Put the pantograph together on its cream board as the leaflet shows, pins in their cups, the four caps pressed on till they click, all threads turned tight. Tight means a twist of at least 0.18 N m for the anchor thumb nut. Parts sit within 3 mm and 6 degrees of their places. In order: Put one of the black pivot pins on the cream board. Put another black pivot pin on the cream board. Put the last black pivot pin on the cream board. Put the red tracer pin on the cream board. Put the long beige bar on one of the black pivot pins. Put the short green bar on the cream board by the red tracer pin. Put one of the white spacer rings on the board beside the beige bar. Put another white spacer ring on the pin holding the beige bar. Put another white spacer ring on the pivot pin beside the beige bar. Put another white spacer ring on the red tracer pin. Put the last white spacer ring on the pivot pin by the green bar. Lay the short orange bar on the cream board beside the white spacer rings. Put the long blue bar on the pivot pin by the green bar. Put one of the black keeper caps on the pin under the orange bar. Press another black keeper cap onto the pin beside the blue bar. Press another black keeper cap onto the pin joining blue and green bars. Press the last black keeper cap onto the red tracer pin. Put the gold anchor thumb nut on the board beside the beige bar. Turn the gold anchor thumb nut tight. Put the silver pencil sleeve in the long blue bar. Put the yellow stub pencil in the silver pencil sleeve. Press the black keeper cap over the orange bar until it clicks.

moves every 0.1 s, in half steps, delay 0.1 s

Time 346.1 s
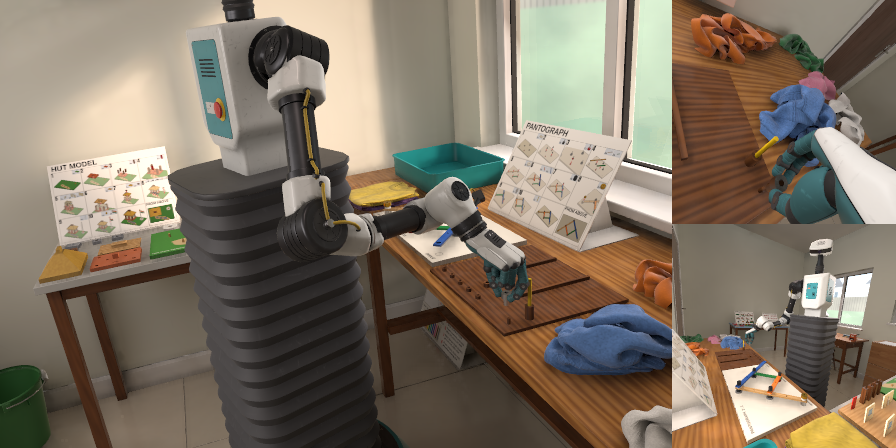C521 R567641505500600500583500444012t516533624i524560625m506560626r491540559l479540554e478587477

R460482550500462500500r499501498l500500498
R460494552500462500500r499501498l500501498
R462498551500460500500t501512496m500494497
R462500551500460500500
R460500552501462502500t501513496i499494498r500502499l500501499
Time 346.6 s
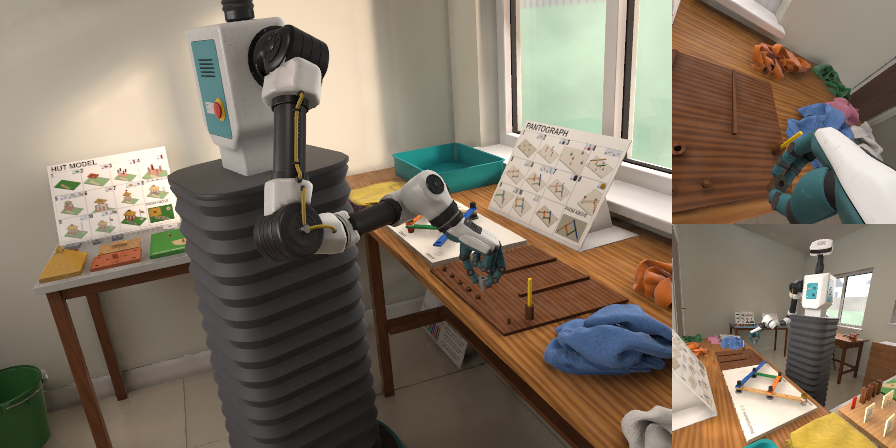C521 R557638517500600499597499475012t516533624i524560625m506559625r490542556l479541551e465587480

R460498552501466502500
R463498548500470500500i498493498m500493497
R471498538502478499500t501513496
Rt501514496
R497498508
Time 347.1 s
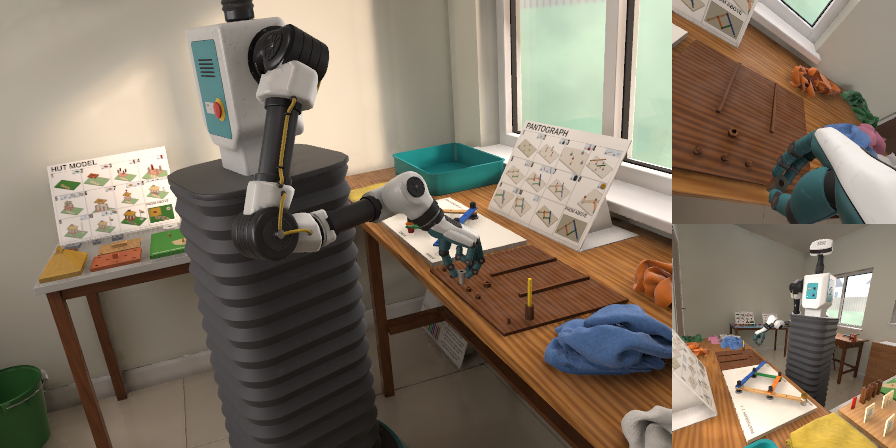C521 R549638526500600500600500496012t516533624i523560625m506559625r490543555l478542551e456589487

hold
hold
hold
B500500506
B500500518
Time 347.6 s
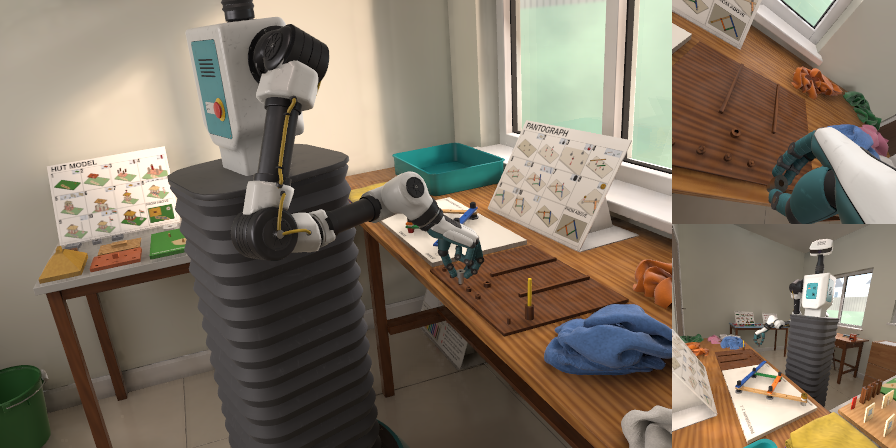C521 R550638526500600500600500496012t516533624i523560625m506559625r490543555l478542550e455589487

B500500531
B500500543
B500500554
B500500565
B500500571
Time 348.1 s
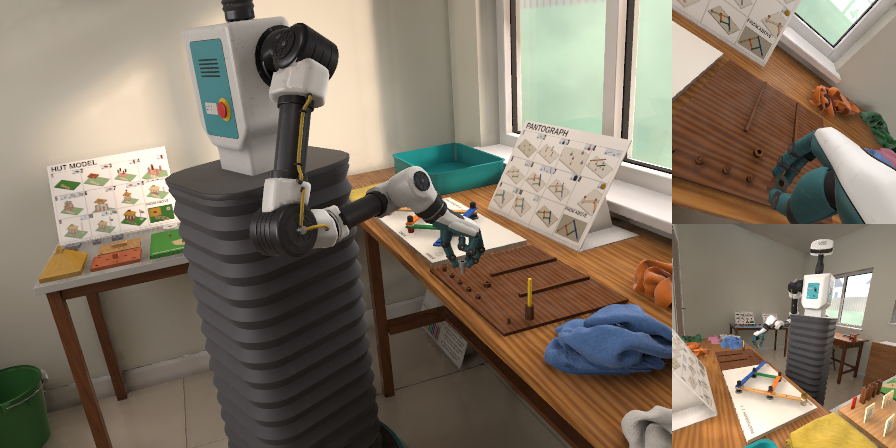C521 R554638543500600500599500513012t516533624i523560625m506559625r490543555l478542550e467589489

B500500577
B500500579
B500500580
B500500580
Rt500514496i499492497 B500500576
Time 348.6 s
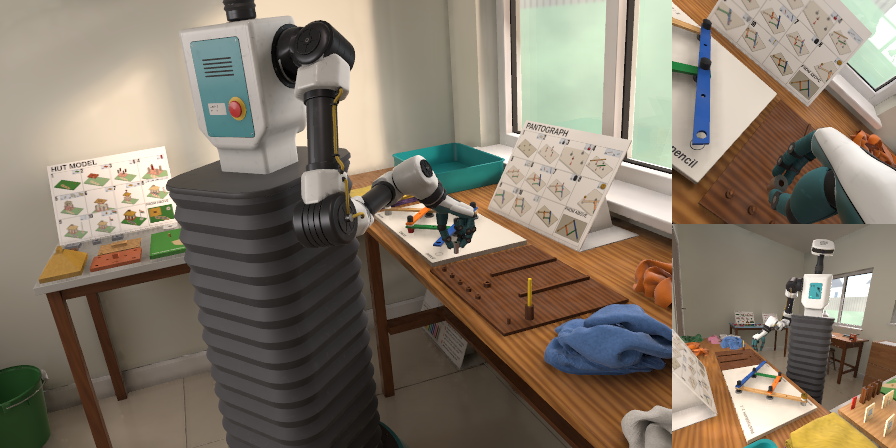C521 R554638570500600500593500538012t516533624i523560625m506559625r490543555l478542550e483589495

B500500568
B500500560
B500500551
B500500539
B500500527
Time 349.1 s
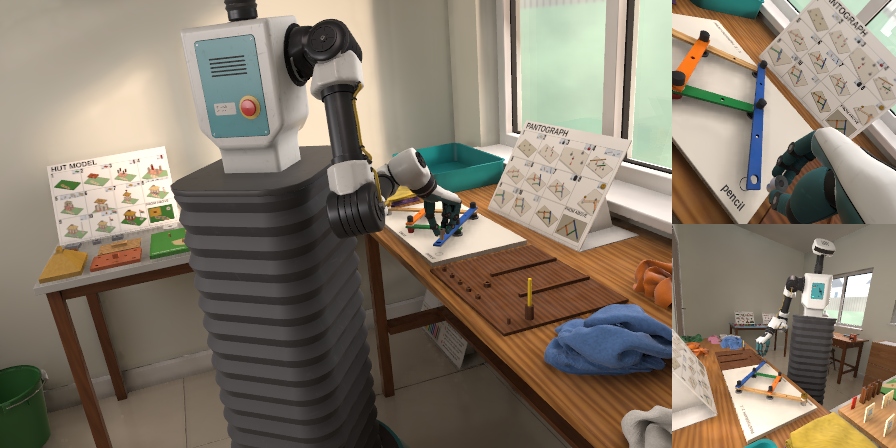C521 R550638593500600500582500557012t515532624i524559625m506559625r490543555l478542550e497589504

B500500514
hold
hold
R498498501502500499500 B500500500
R498498501504498498500
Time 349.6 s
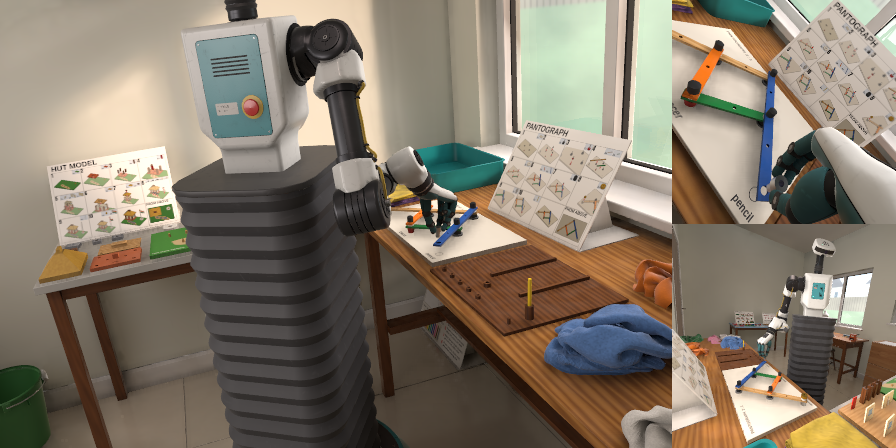C521 R548638596500600500580500560012t515532624i524559625m506559625r490543555l478542550e500589506

hold
R498498501502500499500
hold
hold
hold
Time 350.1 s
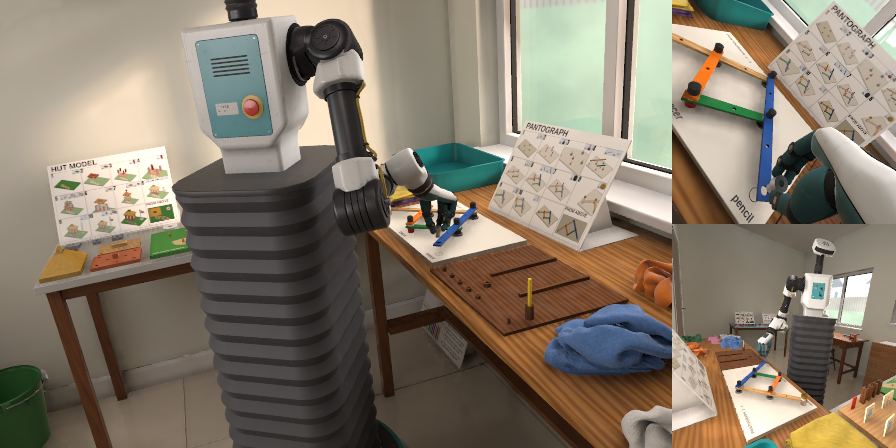C521 R548638596501600502580498560012t515532624i524559625m506559625r490543555l478542550e500588505

R501506506491500504500
R502514508480500509500
R503518512473500513500
R502516510473500513500
R502512508t501515495
R500506504493500503500
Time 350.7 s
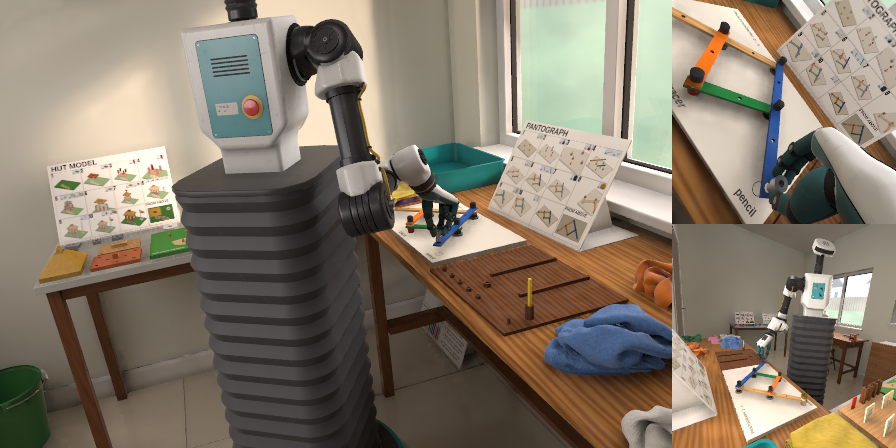C521 R549641597493599488579512560012t515532624i524559625m506559625r490543555l478542550e503592513

R499502503
hold
R498498501509500496500
R496498497515498490500
R493500494521500488500
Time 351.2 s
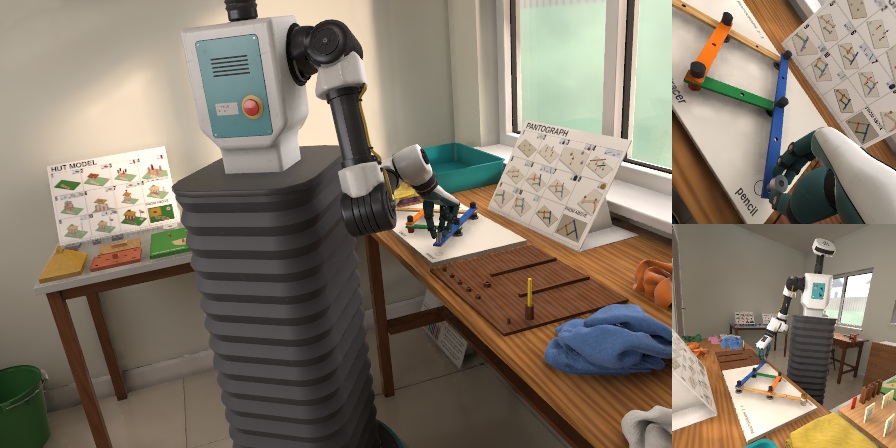C521 R549642597493599488579512560012t515533624i524559625m506559625r490543555l478542550e502592513

R492500493522500485500
R496502495515500490500
R497502499
R499502503
hold
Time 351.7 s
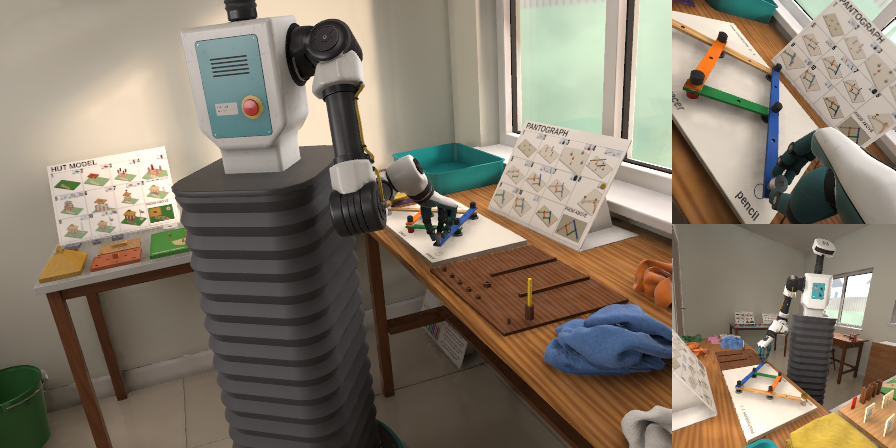C521 R548643596501600500580500561012t515533624i524559625m506559625r490543555l478542550e498589507

hold
hold
R499502503
R499508503
R499512503
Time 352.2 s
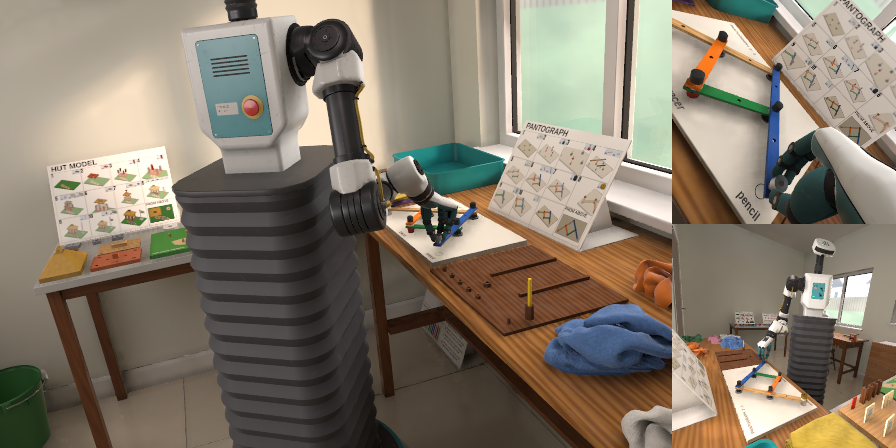C521 R548644596501600500580500561012t515533624i524559625m506559625r490543555l478542550e498589507

R499510503
R499504503
Rt501511496i499494498m500494497
Rt500504499i500498499m500498499
R498496501t500499500i500501500m500501500
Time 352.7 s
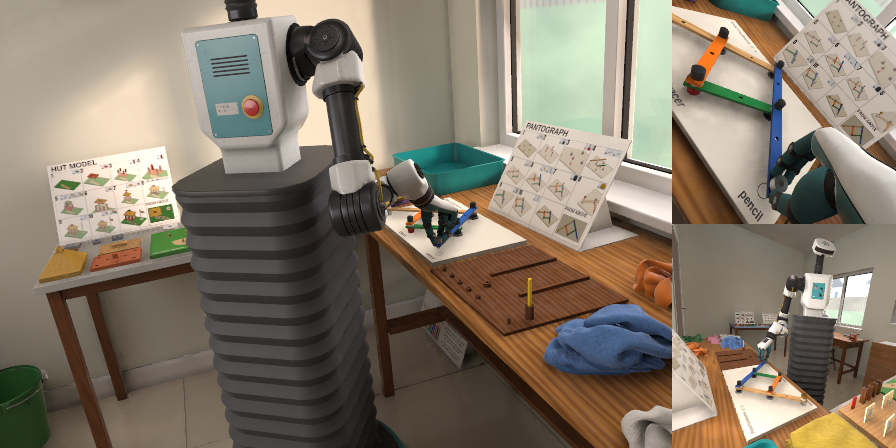C521 R548646596501600500580500561012t515532624i524559625m506559625r490543555l478542550e498590508

Rt500497500i500504500m500503500
Rt500495500i500505500m500505500
Rt500495500i500506500m500507500r500498504l500498503
Rt500497500m500505500
Rr500498507l501498506
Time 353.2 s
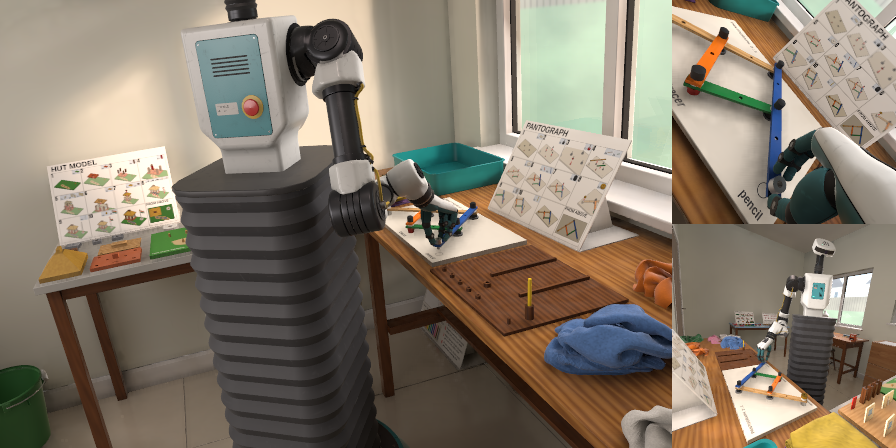C521 R548645596501600500580500561024t515527624i524566625m506566625r490542557l478541552e498590507

R499496503r500500504l501499503
R499492503r500500503
R499484503r500500502l500500502
R499472503r500500502l500500503
R499470503r500500502l500500502
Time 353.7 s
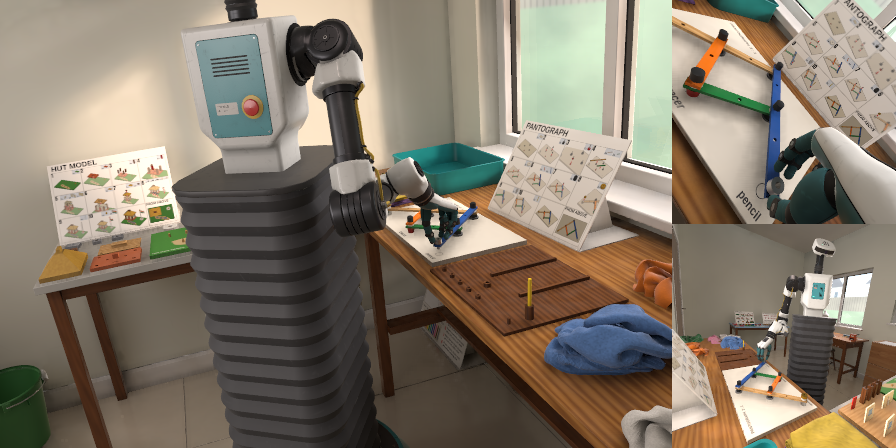C521 R548644596501600500580500561026t515526624i524567625m506567625r490541563l478539557e498590507

Rt500501500r500500502l500500502
hold
Rr500499501
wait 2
Rt500496501i499506502m500496498
Rt500484503i497518503m499484486
Rt500471501i497530501m499479469
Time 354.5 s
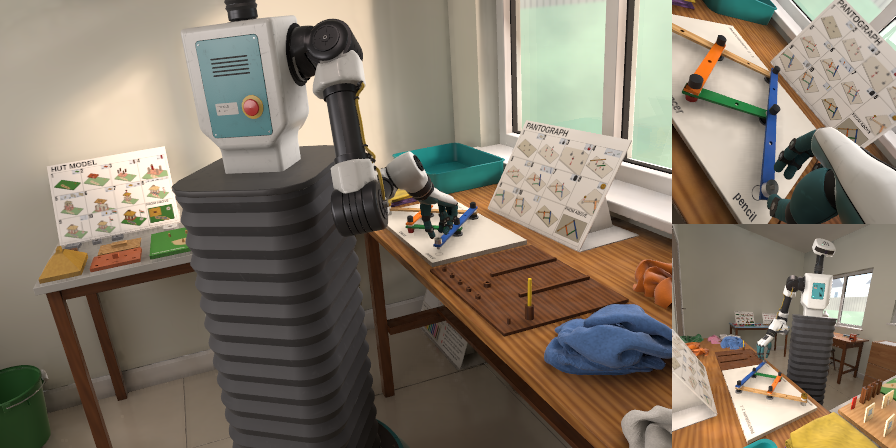C521 R548641596501600500580500561026t515526624i524568626m506566625r490540566l478539559e499589507

Rt500468498i494529497m500482459
Rt500475496i494521495m501492465
Rm501498483
Rm501499494
Ri499505498m500500497
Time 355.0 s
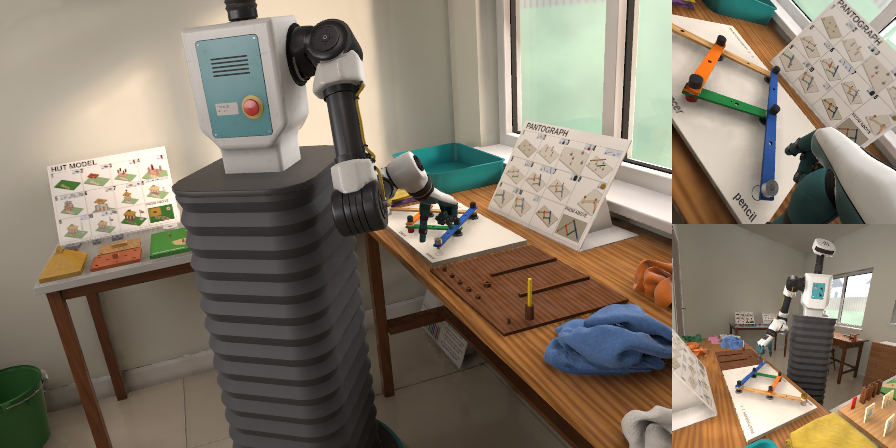C521 R548641596501600500580500561068t515489623i516601625m506543577r490540566l478539559e499589507

hold
hold
R499474503t500516501i499489500
R502452504
R526440512500496500500t500514501i500489500
R555448523500494500500t500512500i500490500
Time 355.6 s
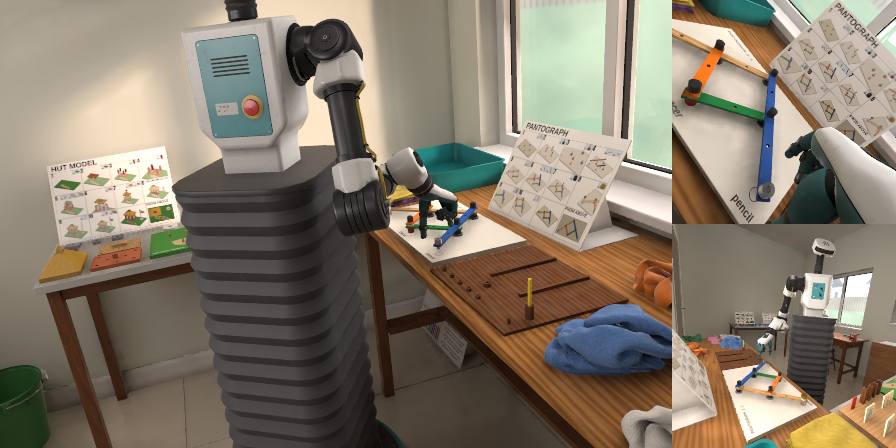C521 R549637596501600500580499561053t515500624i515593626m506543574r490540566l478539559e501589506

R587466534500490500500t500514500i500488500
R604484542500490500500t500513500i500488500
R611496543498490501500t500511500i500489500
R604496542500492500500t500509500i500488500
R590496535500492500500t500508500i500488500
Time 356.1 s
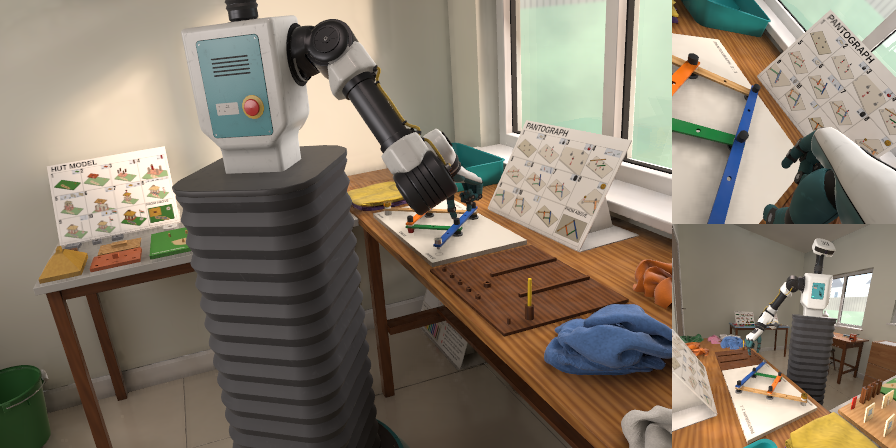C521 R568631603500600500575500566028t515517624i515577625m506543574r490540566l478539559e534579508

R571496528t500509500i500494500
R543496517t500503500i500494500
Rt500504500
Rt500502499i500496499
R496498502t501509498i501491498m500500498r500500499l501500499
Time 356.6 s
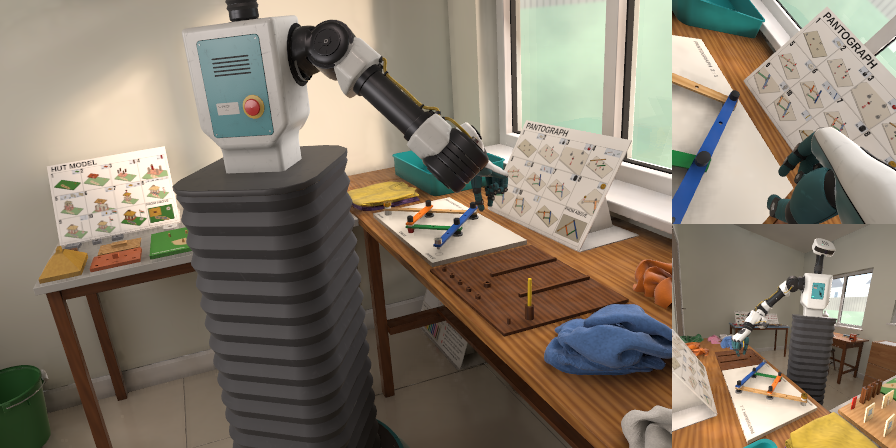C521 R583630609500600500573500569012t515527625i515564626m506543574r490540566l478539559e547572513

Rt500502499i500497499m500501500r500500501l501500500
Rt501506499i501493499m500500499r500500499l501500499
Rt499498501i499505501m500500501r500500501l500500501 B500500497
Rm500500501 B500500489
B500500478
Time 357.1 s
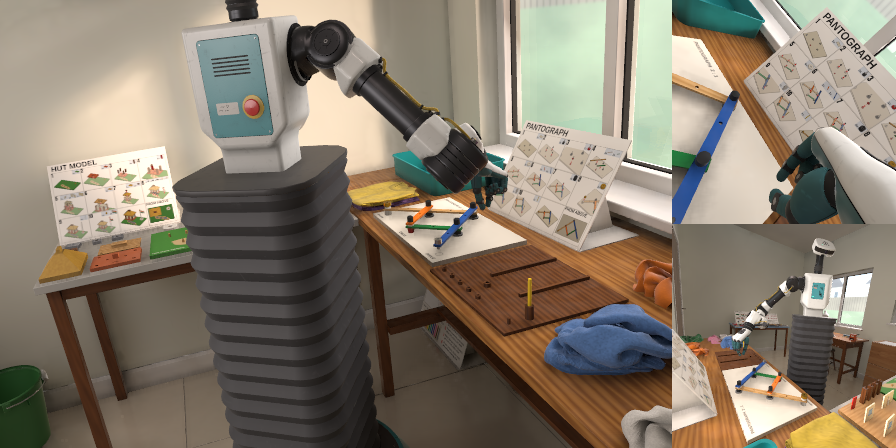C521 R583630608500600500573500569003t515533623i516558624m506543573r490540565l479539559e546573513

R498496501 B500500466
Rt500499500 B500500455
B500500443
B500500435
B500500429
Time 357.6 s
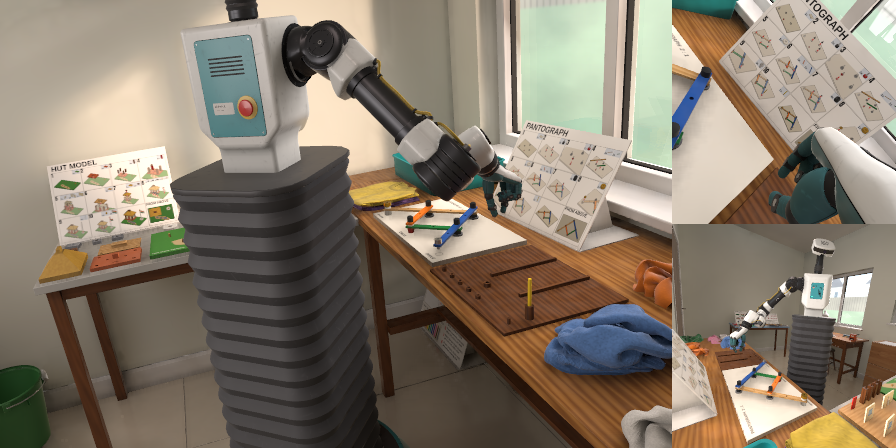C521 R589630587500600500583500556008t515530624i515563625m506544575r490540566l479539560e536573497

B500500423
B500500419
B500500418
B500500419
B500500421
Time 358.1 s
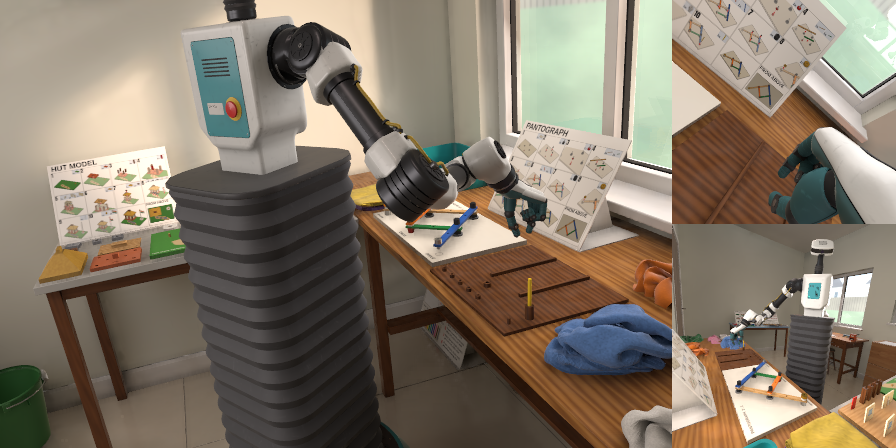C521 R592630552500600500594500534009t515530624i515563625m506544575r490540566l479539560e520573479

B500500427
B500500432
B500500439
B500500450
B500500460
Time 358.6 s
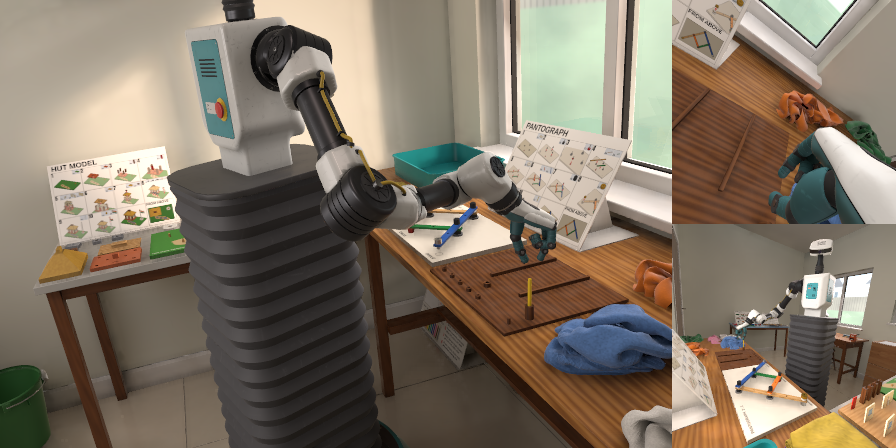C521 R585630516500600500600500509009t515530624i515563625m506544575r490540566l479539560e497573464

B500500472
B500500484
hold
hold
hold
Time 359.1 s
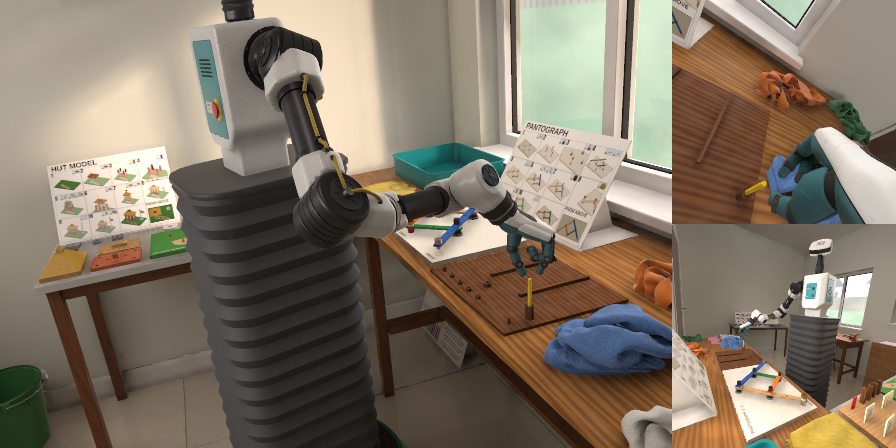C521 R580630504500600500600500499009t515530624i515563625m506544575r490540566l479539560e488573460

hold
hold
R500516504
R500534509
R499548512
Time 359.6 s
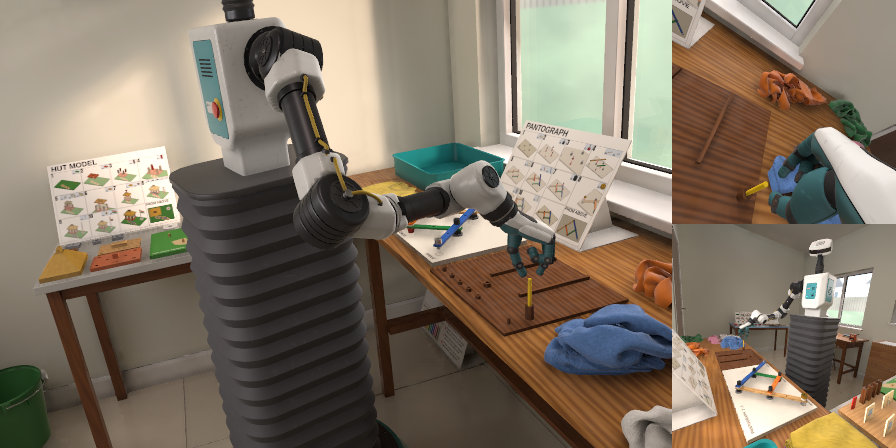C521 R581632504500600500600500500009t515530624i515563625m506544575r490540566l479539560e488574461

R500546513
R498542510
R499532507t500504500i500495500
R500520504
R500508504t500504500
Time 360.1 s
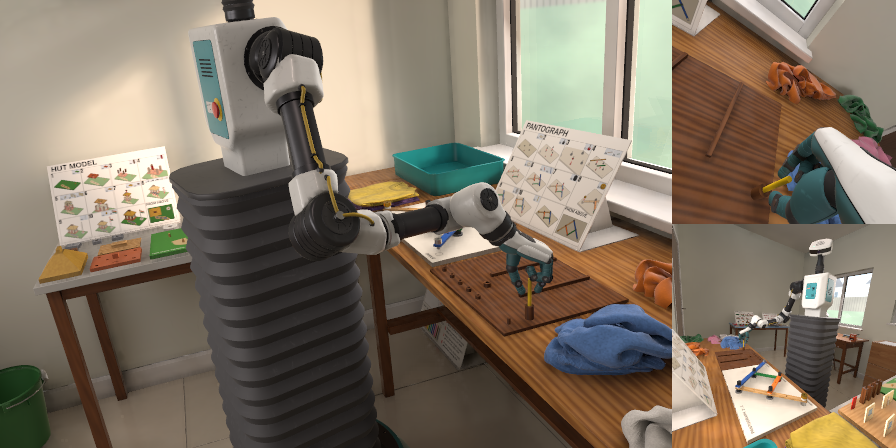C521 R580642506500600500600500500006t515532624i515561626m506544574r490540566l479539560e484583471

Rt500504500i500495500
R499498503i500495500
Rt500504500i500495500
Rt500504500i501494499
Rt501503499i501496498m500500499r500500499l500500499
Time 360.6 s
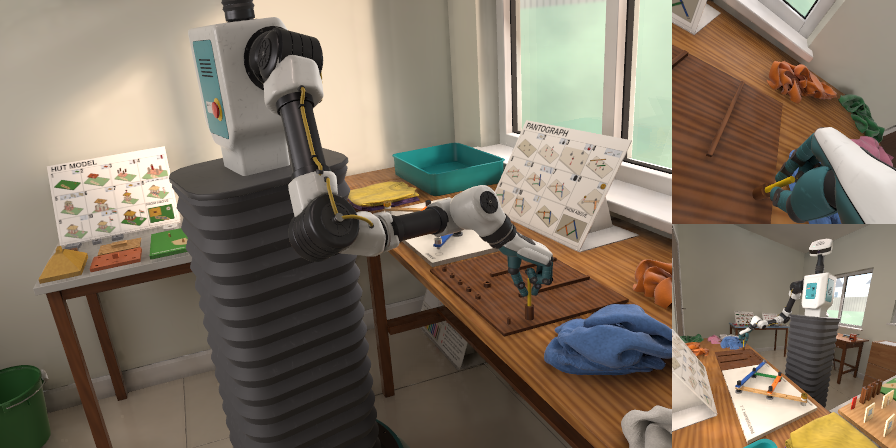C521 R580643506500600500600500500000t515536625i516555626m506544574r490540566l479539560e483584473

Rt501507498i501493497m500500497r500500497l500500497
Rt501507497
Rt501508498i501492498m500500497r500500497
Rm500500497r500500497l501501498
Rm500500497r500500497l501501498
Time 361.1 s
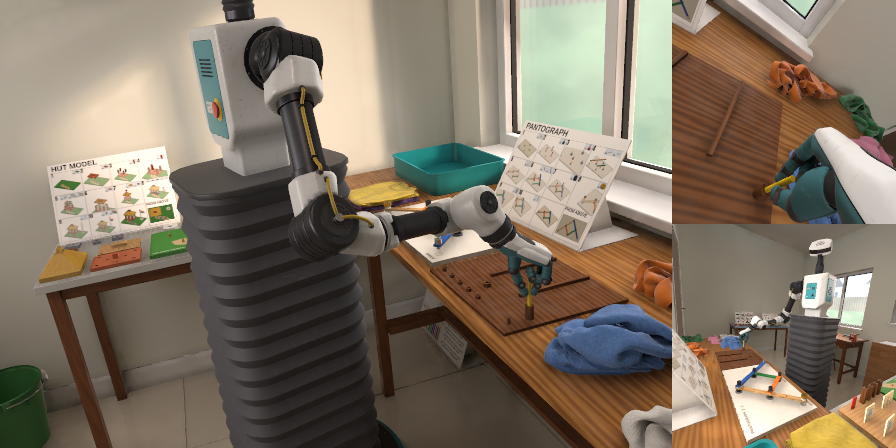C521 R580643506500600500600500500000t515537624i516555626m506544571r490540563l479540557e483584473

hold
R499490503m500500497r500500497l500500498
R499474503
R501454502
R501438502500498500500m500501498r500501499l500501498
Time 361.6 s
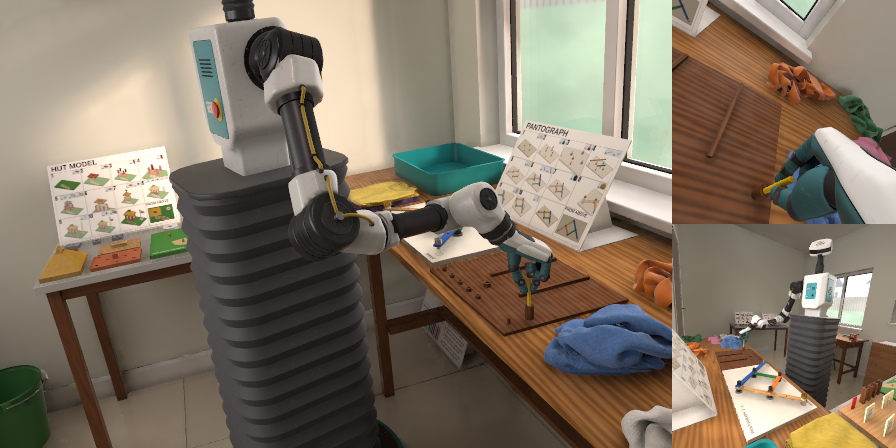C521 R580639506500600500600500500000t515537625i516554626m506544567r490540559l479540554e484582470

R492428511500492500500
R474428524500484500500
R453442545500476500500m500500499r499501499
R432468563500470500500
R422488573500468500500
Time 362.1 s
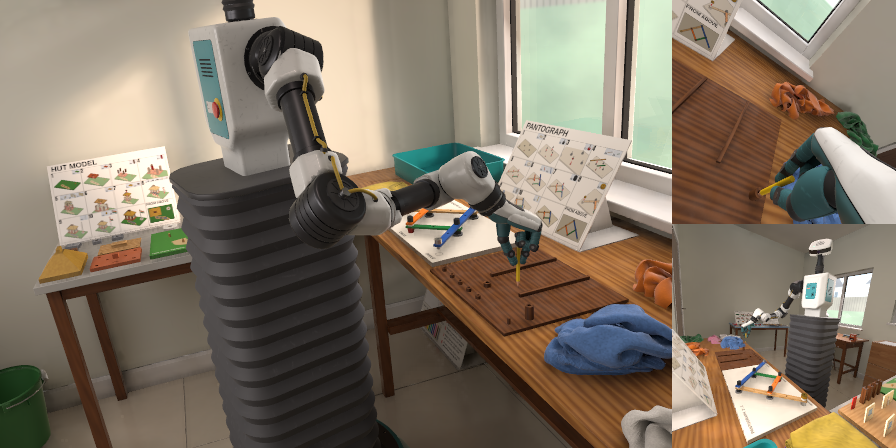C521 R575626511501600500599499511000t515537625i516554626m506545565r490541558l478541552e486572460

R419496576502468499500
R423498572502470499500
R432498566501474502500
R442500556501478502500
R454498548501482502500
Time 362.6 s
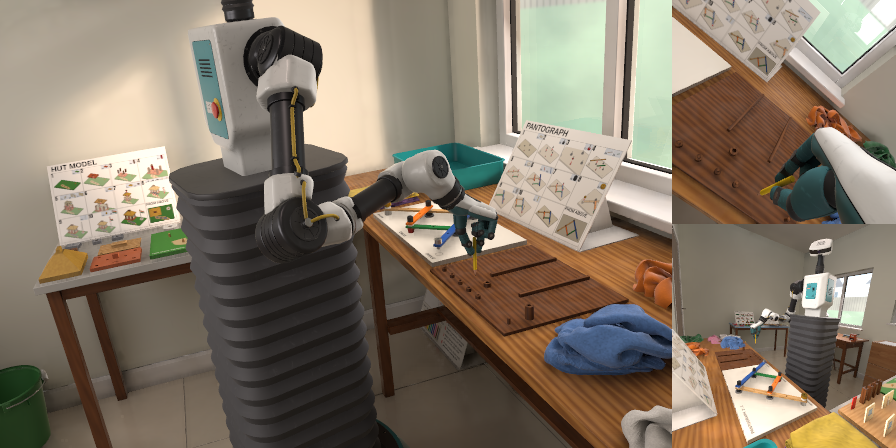C521 R555625529501600501593499536000t515537625i516554626m506545565r490542558l478541552e467585474

R467500533500488500500
R484498518
hold
hold
hold
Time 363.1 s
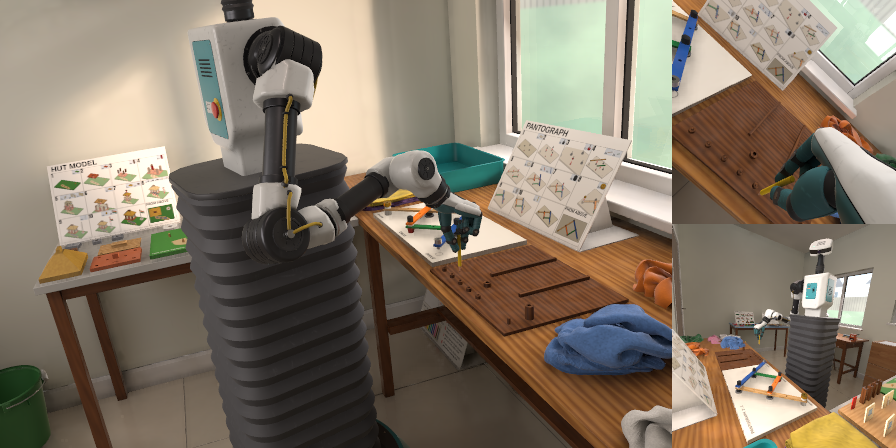C521 R551625533501600501591499541000t515537625i516554626m506545565r490542558l478541552e461589481

B500500507
B500500518
B500500532
B500500545
B500500557
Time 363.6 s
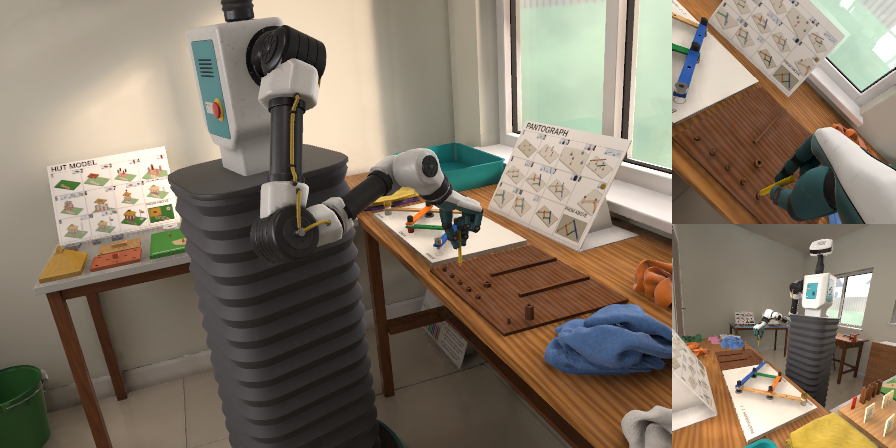C521 R553625539501600501589499546000t515537625i516554626m506545565r490542558l478541552e465589481

B500500566
B500500572
B500500577
B500500580
B500500578
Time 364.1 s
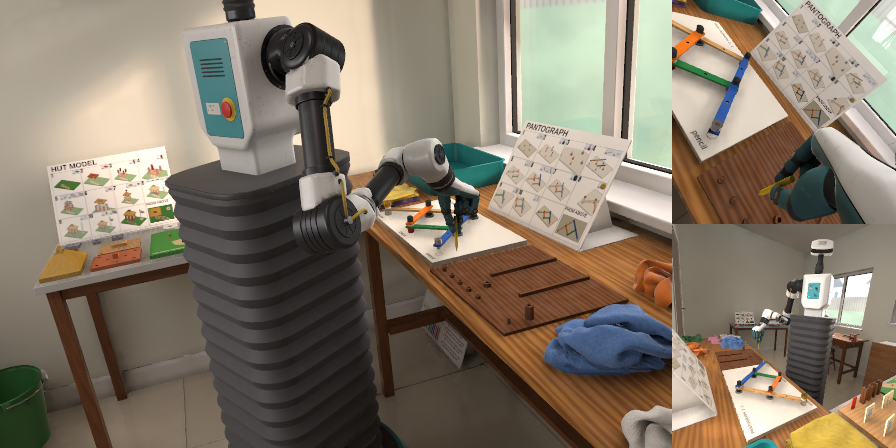C521 R555625565500600501574499567000t515537625i516554626m506545565r490542558l478541552e484589487

B500500575
B500500569
B500500561
B500500550
B500500538
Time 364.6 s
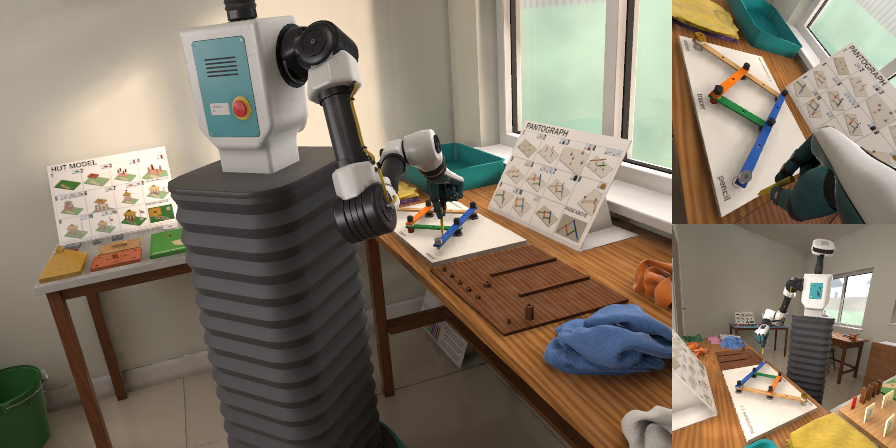C521 R550625592500600501554499584000t515537625i516554626m506545565r490542558l478541552e503589499

B500500526
hold
hold
hold
R500504500502500499500 B500500500
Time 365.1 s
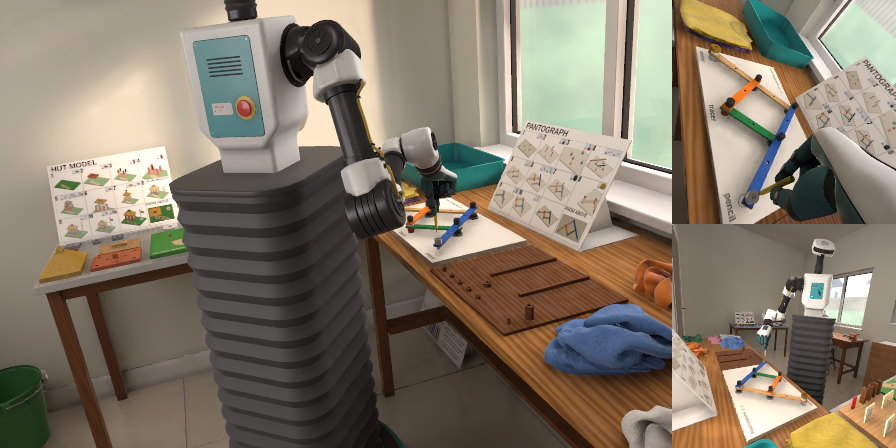C521 R548625596500600501550499587000t515537625i516554626m506545565r490542558l478541552e506589502

R504512498504500498500
R504518498504500498500
R501520502
R497520504
R497518504
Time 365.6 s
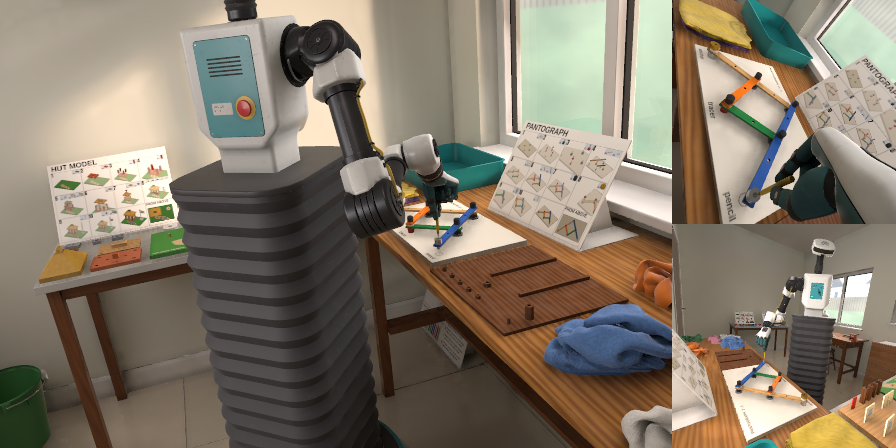C521 R549629596501600503550497587000t515537625i516554626m506545565r490542558l478541552e506588500

R499520503
R499522503
R499526503
R499528503
R499528503
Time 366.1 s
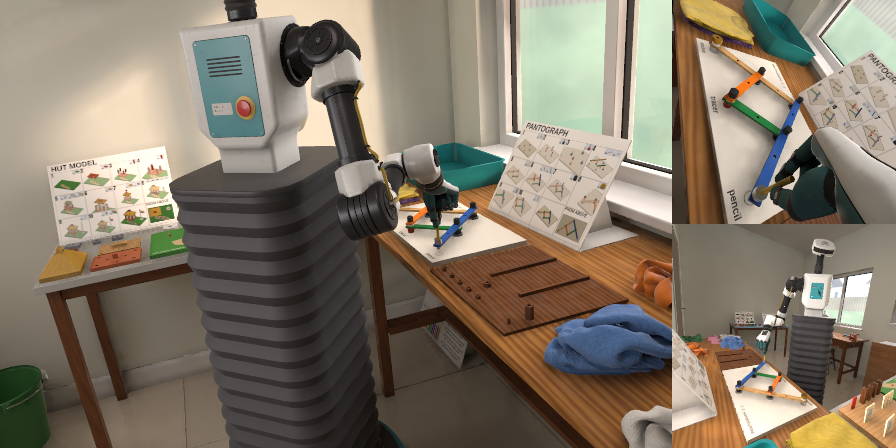C521 R549635596501600503550497587000t515537625i516554626m506545565r490542558l478541552e503589501

R499526503
R499522503
R499516503
R499510503
R499506503
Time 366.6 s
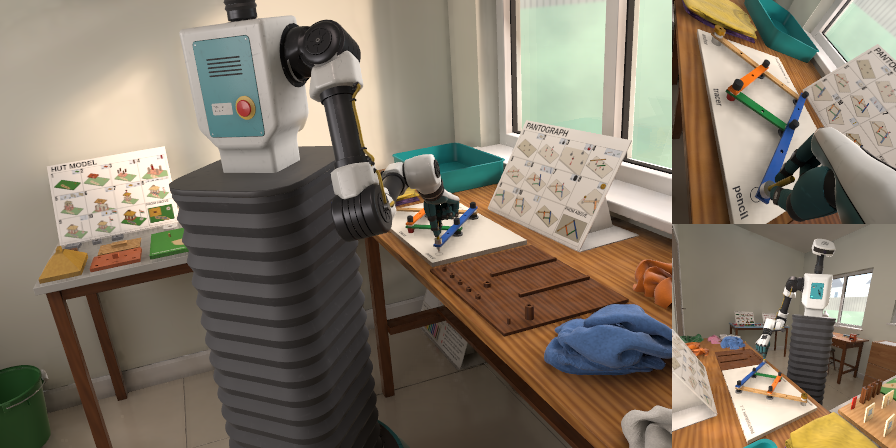C521 R549640596501600503550497587000t515537625i516554626m506545565r490542558l478541552e500590503

hold
hold
Rt501506498i501495498r500501500
R498498501t500502499i500498499r500501500
R499496503t500499500i500501500r500499500
R499496503t500497500i500503500r500499500
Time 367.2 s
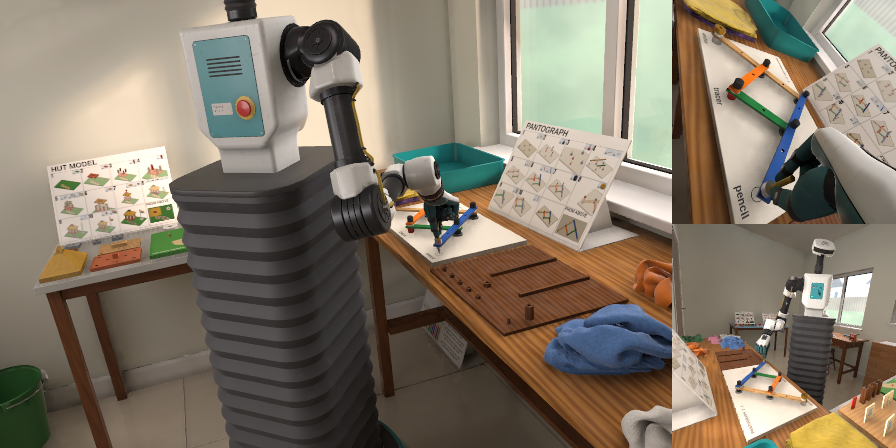C521 R549641596501600503550497587000t515536624i516555626m506545565r490542558l478541552e500590503

R499494503t500495500i499505500
R499492503t500487500i499514499m500500502r500500503l500500502
R499486503t500491500i499512500m500499507r500500504l500500503
R499482503t500495500i499508500l500500504
R499484503m500501504l501498505
